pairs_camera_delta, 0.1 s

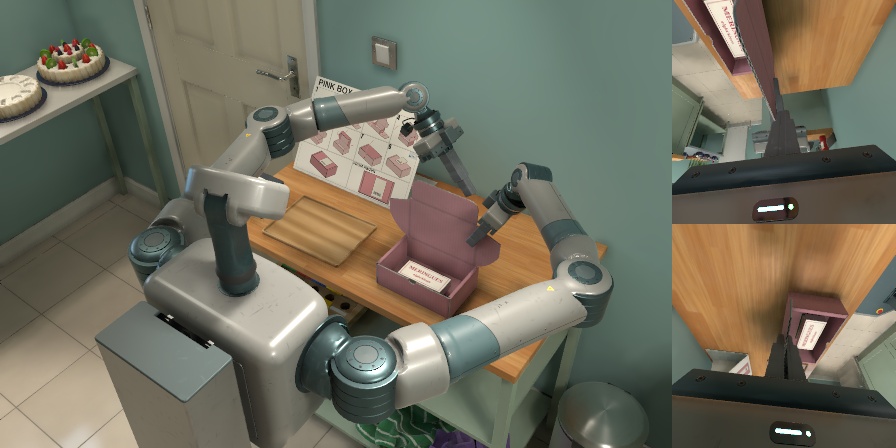R 336 38 1711, -33 51 80, -62 52 -59, 3. L 316 -80 1662, 54 83 16, 62 -52 59, 0. Base. Camera 1301, -5 -76 -64

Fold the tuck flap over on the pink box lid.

R: position x=+0 y=+0 z=+0 rotation rx=+0.0 ry=+0.0 rz=-0.1 grip=-3 | L: position x=-19 y=+30 z=-7 rotation rx=+0.3 ry=-0.1 rz=-0.3 | base forward=+0 left=+0 turn_left=+0.0
